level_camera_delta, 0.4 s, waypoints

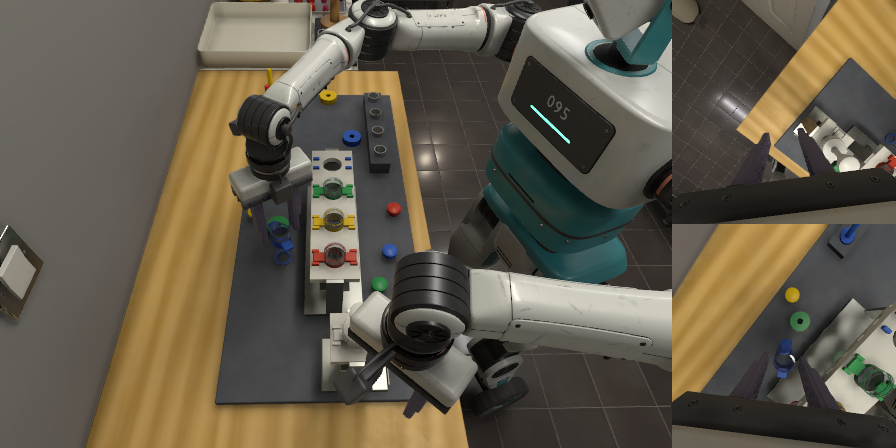R -97 664 501, 0 100 0, 85 0 53, 54. L 85 582 176, 0 100 0, -76 0 65, 50. Base. Camera 777, 1 79 61, 100 -2 0

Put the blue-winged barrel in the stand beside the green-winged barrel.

R500510500500499500500 L500500500 B499500500
